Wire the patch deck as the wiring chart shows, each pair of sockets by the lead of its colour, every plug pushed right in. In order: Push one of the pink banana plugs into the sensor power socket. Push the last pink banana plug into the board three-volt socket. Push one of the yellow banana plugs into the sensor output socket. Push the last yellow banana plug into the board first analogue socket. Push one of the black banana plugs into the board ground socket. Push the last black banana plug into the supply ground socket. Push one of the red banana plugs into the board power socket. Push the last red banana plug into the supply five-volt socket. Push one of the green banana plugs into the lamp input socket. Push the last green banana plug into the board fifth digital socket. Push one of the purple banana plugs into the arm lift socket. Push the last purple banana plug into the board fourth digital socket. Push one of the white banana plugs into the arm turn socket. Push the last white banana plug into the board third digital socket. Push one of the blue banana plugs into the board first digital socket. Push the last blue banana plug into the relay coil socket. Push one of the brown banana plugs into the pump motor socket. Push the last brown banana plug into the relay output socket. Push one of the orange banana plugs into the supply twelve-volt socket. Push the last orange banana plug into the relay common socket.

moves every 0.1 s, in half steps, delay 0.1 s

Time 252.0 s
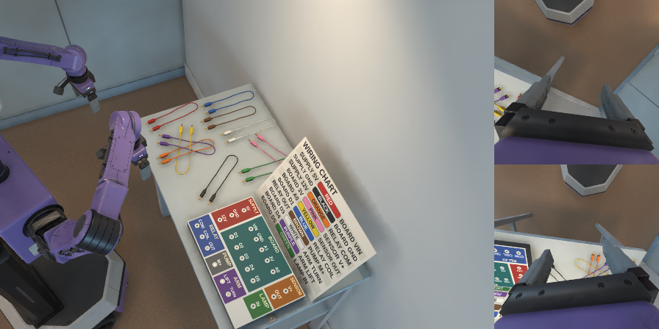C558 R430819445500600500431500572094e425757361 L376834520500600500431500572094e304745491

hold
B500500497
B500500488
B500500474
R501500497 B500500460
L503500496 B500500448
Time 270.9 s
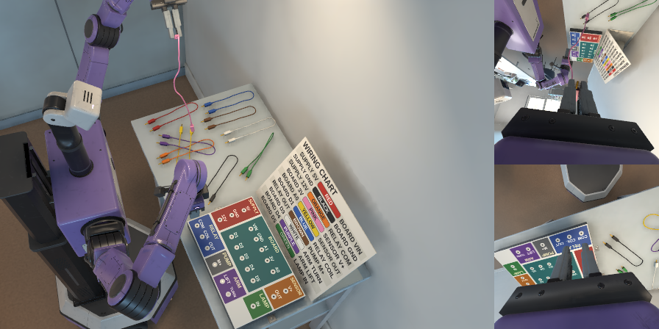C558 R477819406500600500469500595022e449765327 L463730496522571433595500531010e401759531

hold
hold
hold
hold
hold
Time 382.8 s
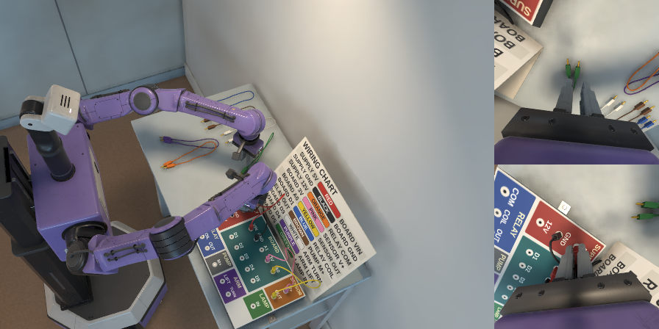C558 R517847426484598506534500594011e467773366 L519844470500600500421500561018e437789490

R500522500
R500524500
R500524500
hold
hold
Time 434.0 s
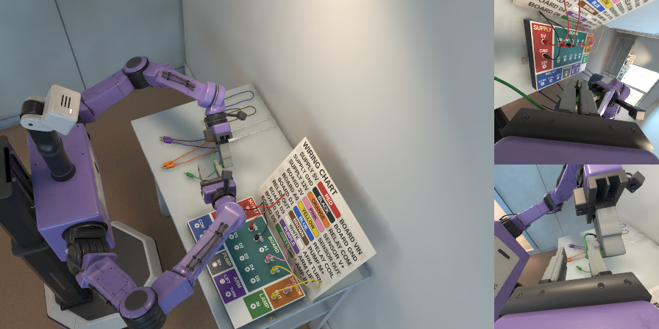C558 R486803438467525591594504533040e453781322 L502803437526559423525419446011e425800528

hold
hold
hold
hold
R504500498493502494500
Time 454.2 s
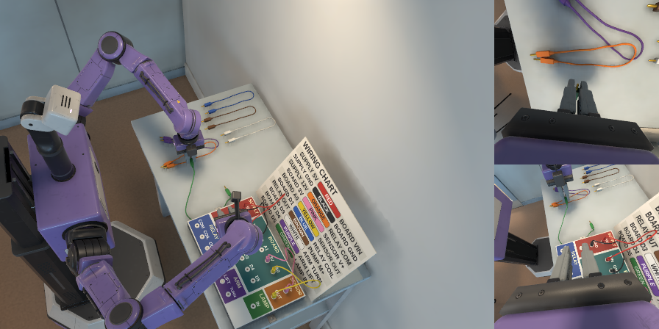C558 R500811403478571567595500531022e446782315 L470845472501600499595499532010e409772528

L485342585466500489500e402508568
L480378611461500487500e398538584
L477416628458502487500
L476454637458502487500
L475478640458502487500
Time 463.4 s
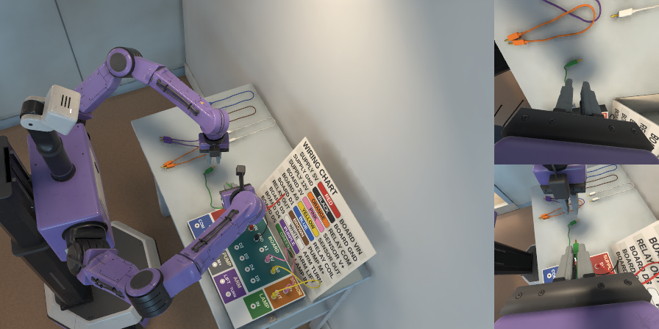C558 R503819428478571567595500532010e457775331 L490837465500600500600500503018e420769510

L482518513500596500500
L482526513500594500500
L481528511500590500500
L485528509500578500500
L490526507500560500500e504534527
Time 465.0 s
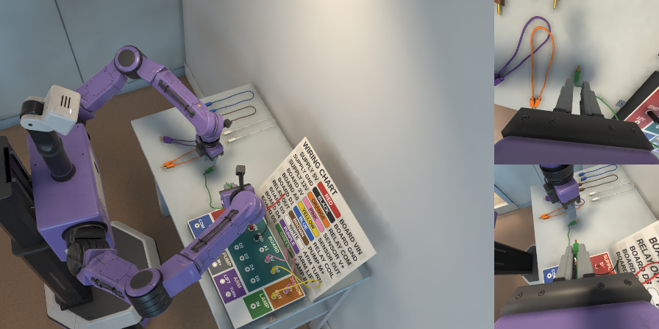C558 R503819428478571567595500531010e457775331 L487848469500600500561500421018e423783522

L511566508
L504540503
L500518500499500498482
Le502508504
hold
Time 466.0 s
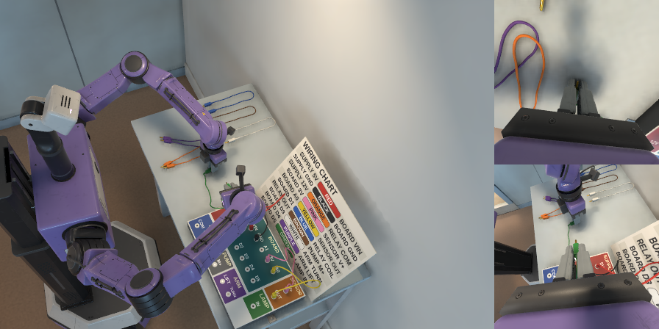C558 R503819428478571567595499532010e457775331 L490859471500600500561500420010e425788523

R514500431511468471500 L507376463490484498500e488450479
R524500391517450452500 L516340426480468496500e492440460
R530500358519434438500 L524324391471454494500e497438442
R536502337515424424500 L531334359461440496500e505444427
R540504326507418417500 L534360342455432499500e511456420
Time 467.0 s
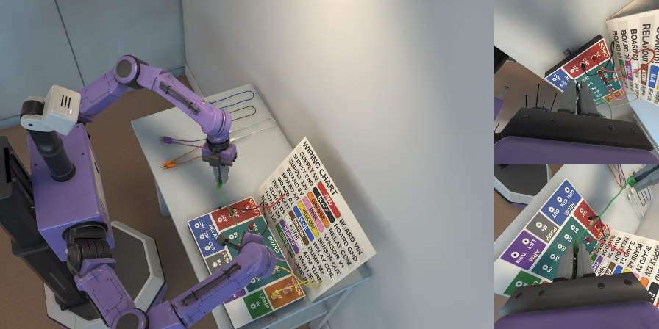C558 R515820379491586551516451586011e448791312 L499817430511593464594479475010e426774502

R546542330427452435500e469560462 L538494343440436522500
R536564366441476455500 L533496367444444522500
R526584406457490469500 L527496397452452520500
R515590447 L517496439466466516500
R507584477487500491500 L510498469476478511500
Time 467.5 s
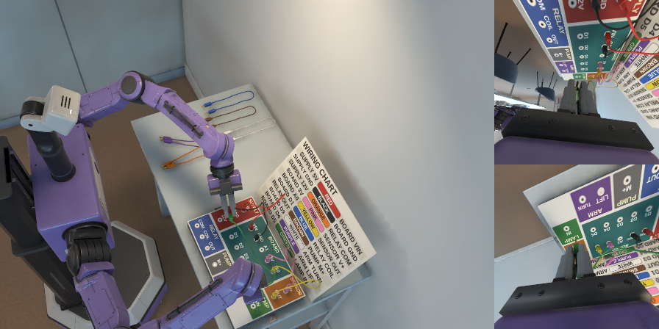C558 R523829348519597512472494596011e441802304 L505816401520577439597493522010e431777490

R503562492
R500540500
R500520500
hold
hold
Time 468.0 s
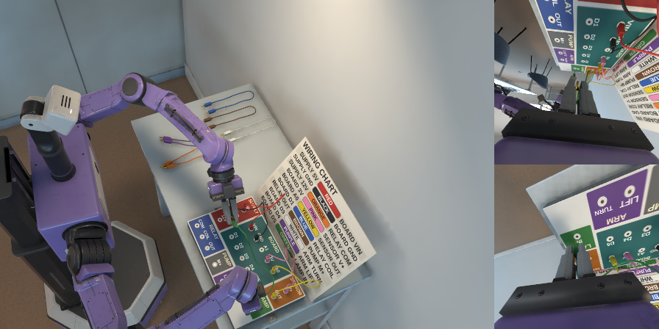C558 R524842345523597506472500596011e439808302 L506815397522571433595500531010e432778490

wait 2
R499502503
R500506504
R498510505
R498512505
R500514504
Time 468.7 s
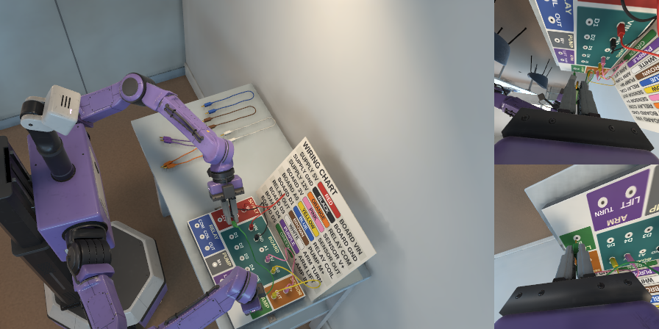C558 R524843345523597506472501596011e439808302 L506816397522571433595500531010e432778490

R499514503
R501516502
R500514500
R500516500
R498516501
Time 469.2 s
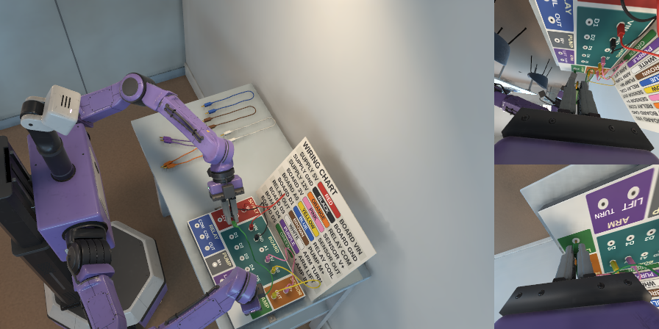C558 R524846346523597506472501596011e439809302 L506815397522571433595500531010e432778490

R500520500
R500520500501500502500
R500524500
R500528500
R500528500
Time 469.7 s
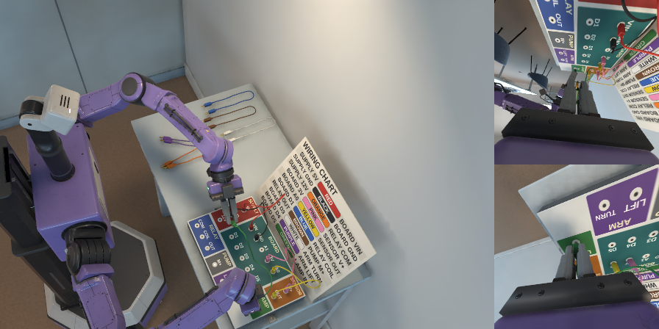C558 R524847346524597506472501596011e439810302 L506815397522571433595500531010e432778490

hold
hold
hold
R500510500501500502500
R500502500500500500500
R500500500
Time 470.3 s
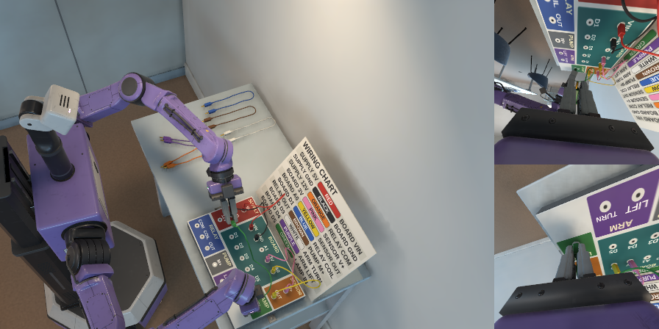C558 R524848346525597506472501596011e438811302 L506815397522571433595500531010e432778490

hold
hold
hold
R500498500498500501514
R500498500498500501512 L500500500
hold
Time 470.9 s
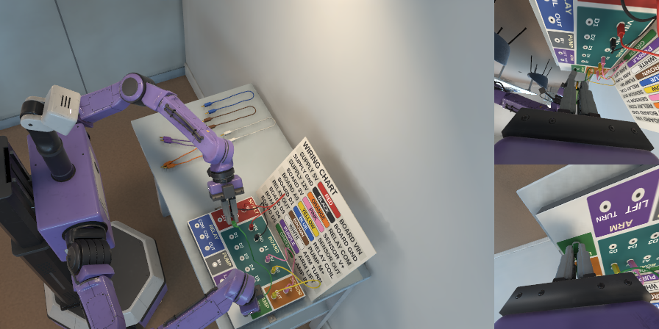C558 R524848346525597506472501596019e438811302 L506815397522571433595500531010e431778490

R500500500500500500500
R500492500
R500478500
R500446500
R500408500
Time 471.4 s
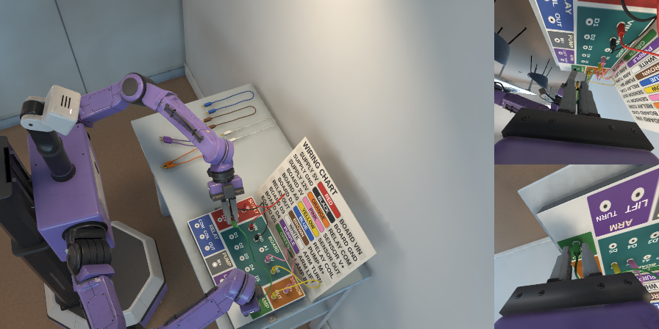C558 R524847346525597506472501596023e438810302 L506815397522571433595500531010e431778490

R498378501503504501500
R499358503509510505500
R498352505517524512500
R495346509529540519500
R491346522539556530500
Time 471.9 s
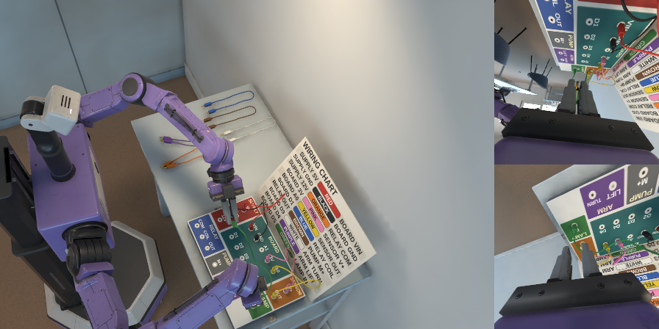C558 R524825346523597509477497597023e441801304 L506815397522571433595500531010e432778490

R484350541545568539500e521398554
R475372565546572545500 Le503506505
R468406588544574550500
R465444605541574554500
R464470612539574559500
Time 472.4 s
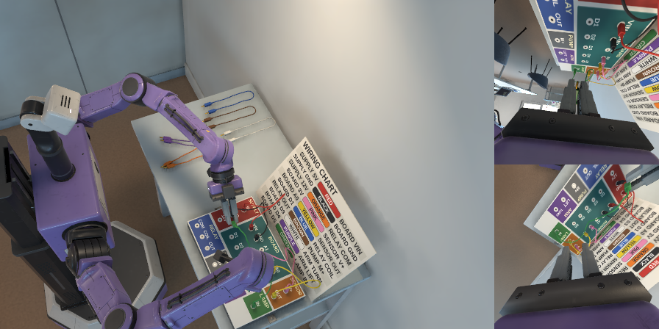C558 R520797354507595529524470592023e445782314 L506815397522571433595500531010e432779490

R463486613536574563500
R461494614534572568500e505486515
R463498613531568570500
R463500610528562573500
R468516597523554567500
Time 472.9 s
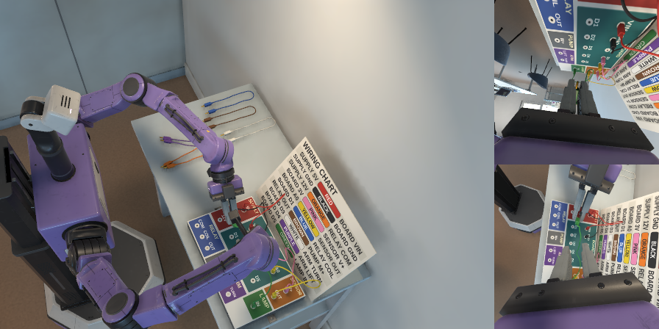C558 R513793376489584552576473559023e445776319 L506816397522571433595500531010e432779490

R473536579518542556500
R482554555512530539500
R489556532508516523500
R493544514
hold
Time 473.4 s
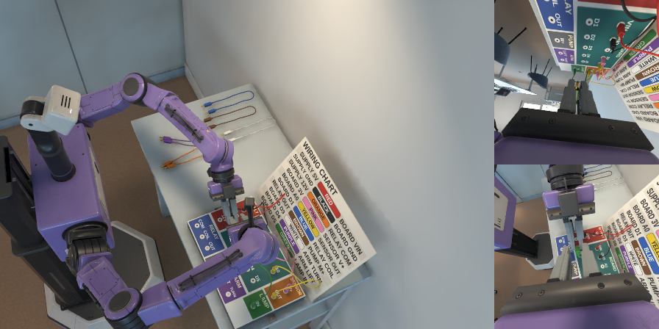C558 R509799391478572566595499532023e446776319 L506815397522571433595500531010e432779490

R498512501
R500504500500500500500
hold
R500500500
hold
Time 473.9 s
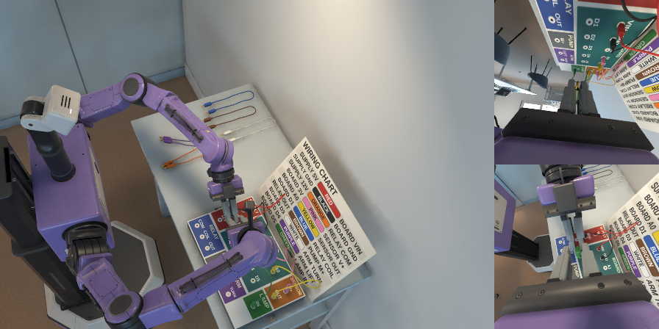C558 R508802392478571567595500531023e446778318 L506815397522571433595500531010e432779490

hold
hold
R500500500500500500526
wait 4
R499508503
R497520504e502514490
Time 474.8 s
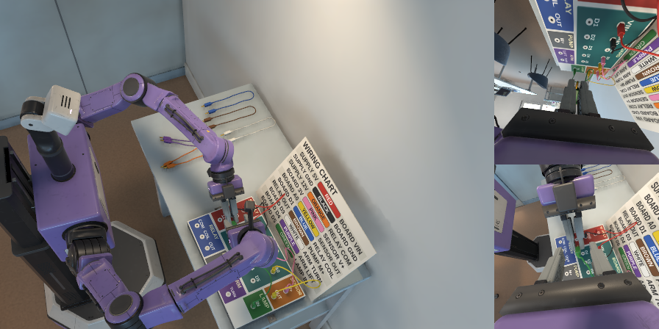C558 R508802392478571567595500531049e446778318 L506815397522571433595500531010e432779490

R496540506
R495554509
R494552512
R495540513
hold
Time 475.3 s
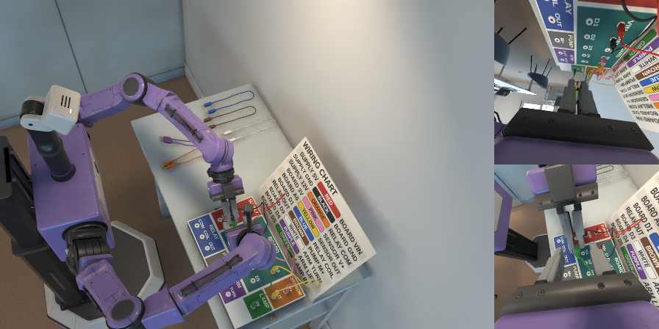C558 R508810393478571567595500532049e447781316 L506816397522571433595500531010e432779490

R498508505500500500460
R498502501500500500460
R500500500500500500460
R498500501500500500485
L500500500500500500514
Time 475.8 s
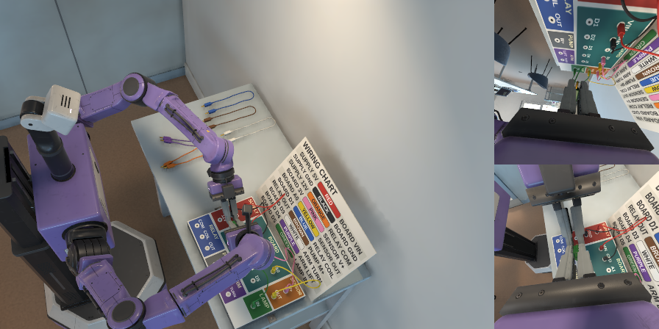C558 R507812394477571567595500531011e447782316 L506815397522571433595500531010e432779490

L500500500500500500508
hold
hold
R502498499 L499498503
R504492494502500499500 L496496511
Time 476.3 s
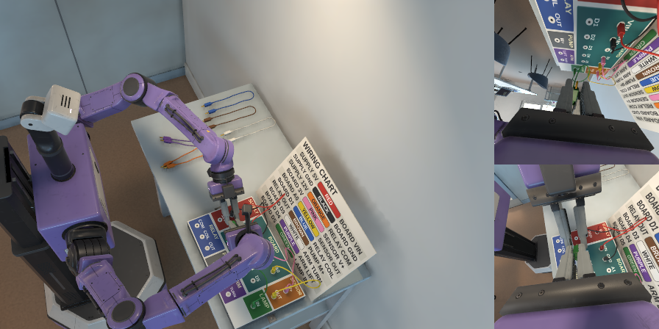C558 R507812394477571567595500532011e447782316 L506816397522571433595500531018e432779490

R507486486502496495500 L491490522
R513482472505486487500 L479486550502496504500
R519480460507472472500 L467482575504492509500
R527486450509452454500 L449486604509484518500
R533492444506434438500 L436492621515478526500
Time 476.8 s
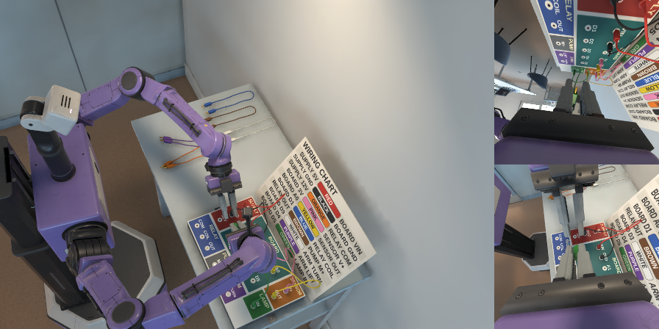C558 R509810390478571567593494537011e447782316 L504814403522572434594501533018e430776496

R537506438490422427500 L423498636520470533500
R541516432471418425500e519492522 L414504647524466537500
R541538428446426433500e516484525 L411508653525462539500
R544558424429440443500 L407512654527460538500
R543584427420462458500 L408524656528458536500e407464561
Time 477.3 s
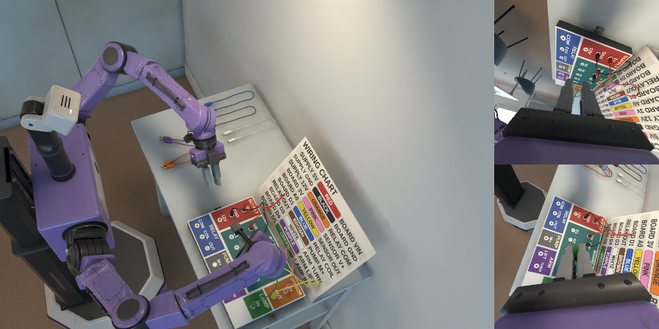C558 R516811378483585550554465577011e450782318 L490813429519583447585514551018e415765511

R541600432423480468500 L408536656530456535500
R530612446439492478500 L407554654529456533500
R521614464457498485500e511522495 L408566656530454530500
R510604480476500491500 L408574656531454528500
R505590491 L408576656532454527500e414496538
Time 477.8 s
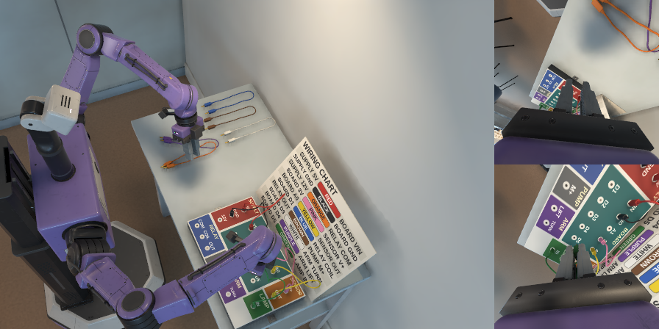C558 R523830366498600505534496594011e452781321 L472821459512594468562519576018e396759523

R501562497 L407576654533454524500e424518556
R500538500 L407576654533452522500e434546575
L416574641531456519500e443568586
L428570625527462514500e454568575
L449558588522472509500e468550548
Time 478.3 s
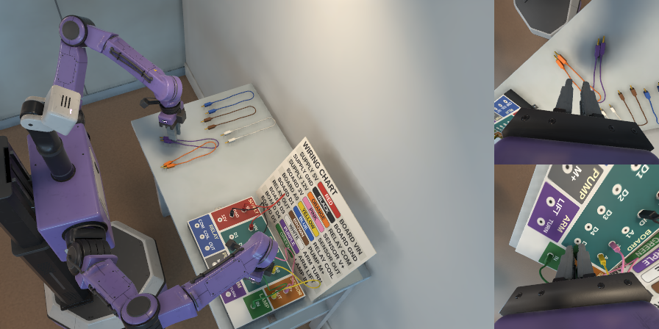C558 R524843365499600500534500594011e453785319 L453837492503600492529507595018e379767539

L467544557516482506500
L482528528
hold
hold
R500500500
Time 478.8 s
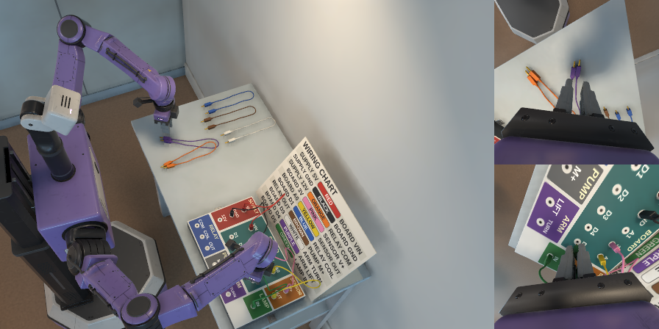C558 R524843365499600500534500594011e453785319 L447844502500600500519500598018e376771542

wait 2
R500502500
R499506503
R499512503
R499514503
R501516502
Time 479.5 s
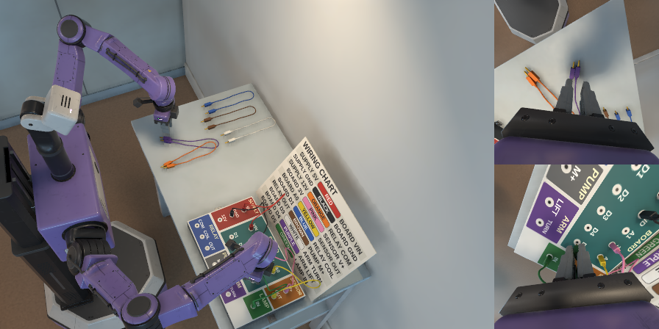C558 R524844365499600500534500594011e454785319 L447844502500600500519500598018e376771542

R501514502
R500516500
R498516501
R500516500
R500518500
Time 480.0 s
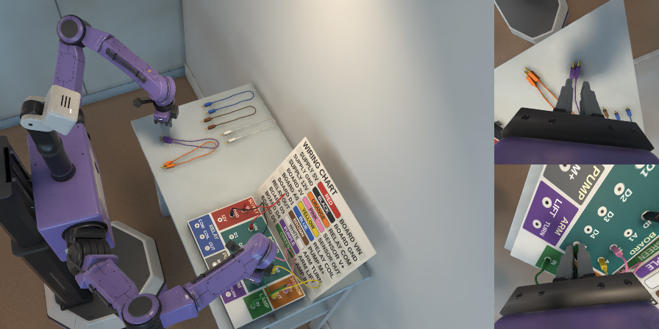C558 R524846365499600500534500594011e454786319 L447844502500600500519500598018e376771542

R500520500
R500518500
R500522500
R500524500
R500524500
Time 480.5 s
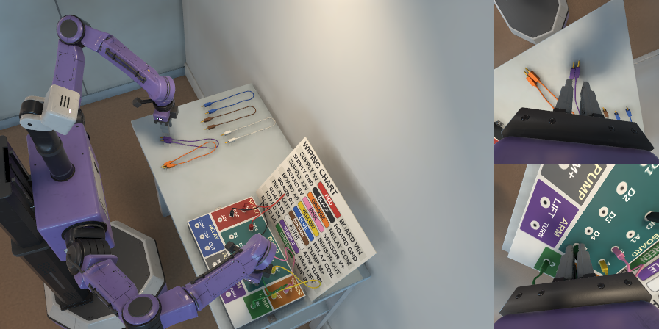C558 R524849365500600499534501594011e454787319 L447844502500600500519500598018e376771542

hold
hold
R500516500
R500508500500500500500
R500502500
R500500500
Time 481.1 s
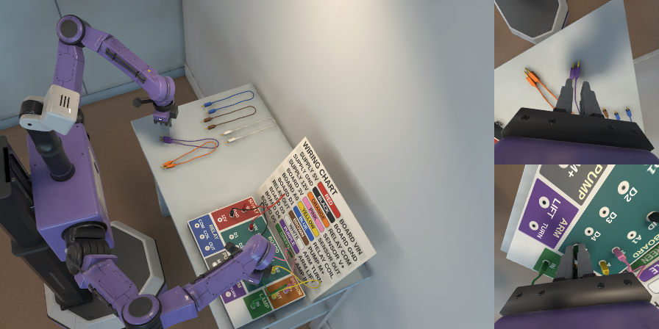C558 R524849365501600499534501594011e454787319 L447844502500600500519500598018e376771542

hold
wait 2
L486502502500498500500e489516514
L467510505e476538529
L441532510500496500500e458576551
L426558513500494500500e449606561
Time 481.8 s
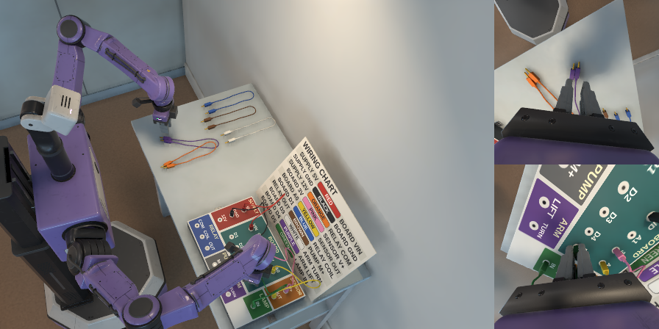C558 R524849365500600499534501594011e454787319 L444845502500600500518500598018e373775546

L434580511e459604553
L455586508
L481568502
L500542500
L518520496500498500500
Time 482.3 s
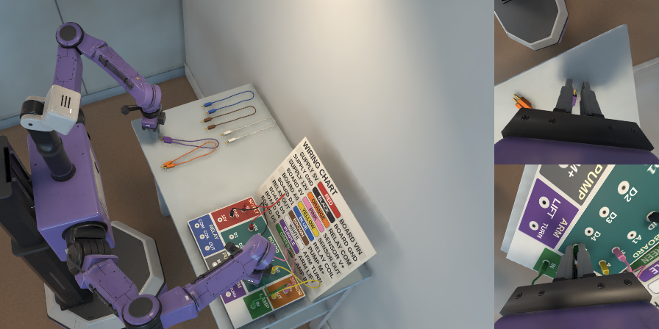C558 R524849365500600499534501594011e454787319 L435858504500600500516500599018e368789553

L529506495
L535502495
L533500495500500500500
L525500497
L516500497
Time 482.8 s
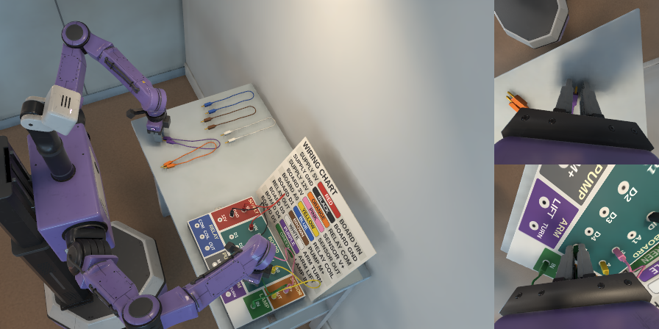C558 R524849365500600499534501594011e454787319 L440861503500600500515500599018e375785551

hold
hold
hold
L501500502500500500482
hold
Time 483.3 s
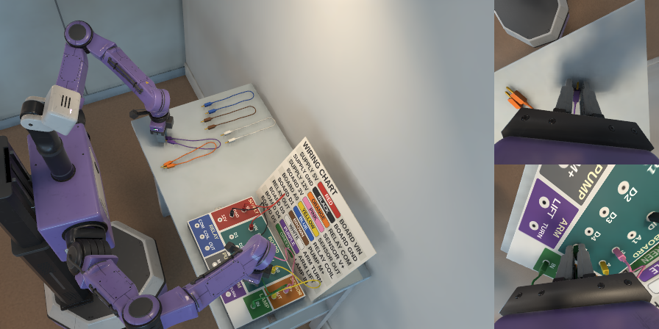C558 R524849365500600499534501594011e454787319 L442861503500600500515500599018e376785550

hold
L500500500
hold
hold
hold
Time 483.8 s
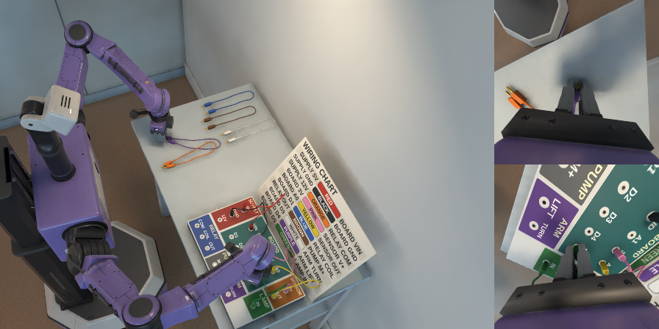C558 R524849365500600499534501594011e454787319 L442860503500600500515500599015e376785550

hold
hold
hold
hold
hold
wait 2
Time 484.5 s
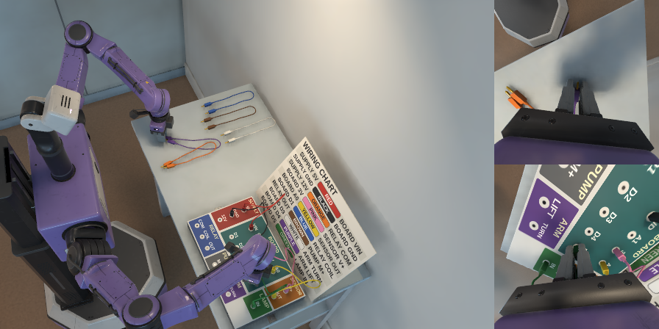C558 R524849365500600499534501594011e454787319 L442860503500600500515500599015e376785550

hold
hold
hold
hold
hold
hold
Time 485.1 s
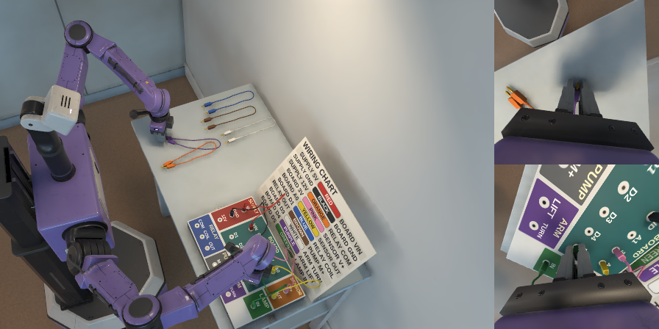C558 R524849365500600499534501594011e454787319 L442860503500600500515500599015e376785550

hold
hold
hold
hold
hold
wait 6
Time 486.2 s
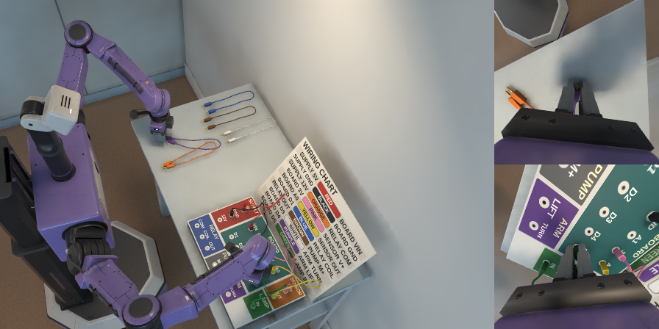C558 R524849365500600499534501594011e454787319 L442860503500600500515500599015e376785550

hold
hold
hold
hold
hold
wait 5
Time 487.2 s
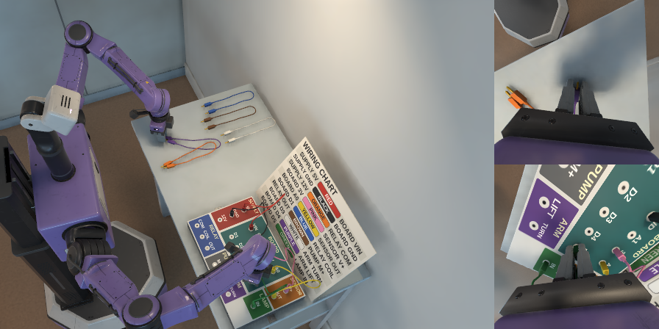C558 R524849365500600499534501594011e454787319 L442860503500600500515500599014e376785550

hold
hold
hold
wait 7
L500492500
L500484500
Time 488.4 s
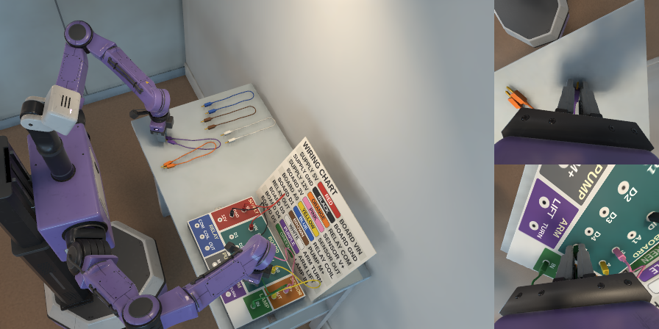C558 R524849365500600499534501594011e454787319 L442860503500600500515500599015e376785550

L500472500
L500464500
L500468500
L500478500
hold
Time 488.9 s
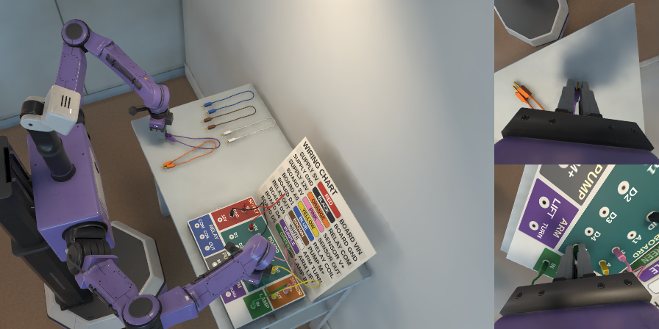C558 R524849365500600499534501594011e454787319 L442855503500600500515500599015e374783550

hold
hold
hold
hold
hold
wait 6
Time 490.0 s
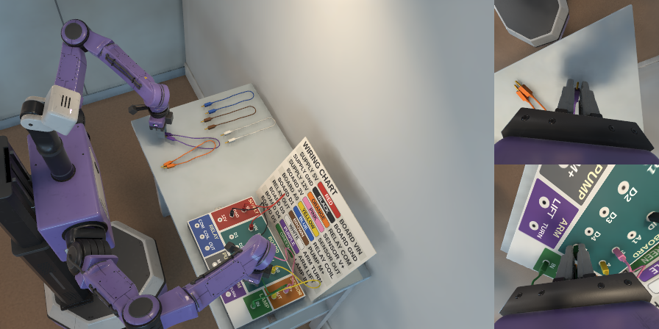C558 R524849365500600499534501594011e454787319 L442854503500600500515500599015e374782549

hold
hold
hold
hold
hold
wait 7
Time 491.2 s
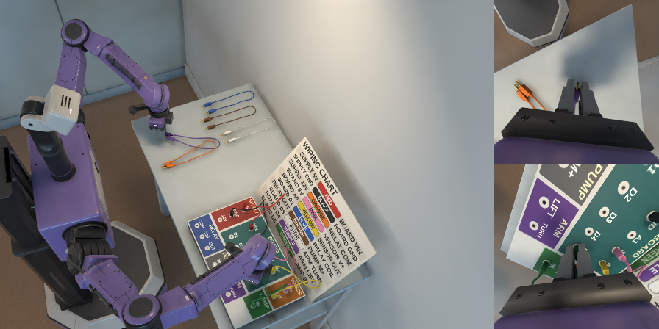C558 R524849365500600499534501594011e454787319 L442854503500600500515500599015e374782550

hold
hold
hold
hold
hold
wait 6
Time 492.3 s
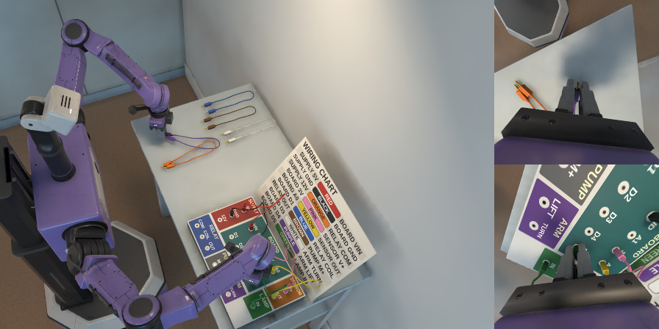C558 R524849365500600499534501594011e454787319 L442854503500600500515500599015e374782549

hold
hold
hold
hold
hold
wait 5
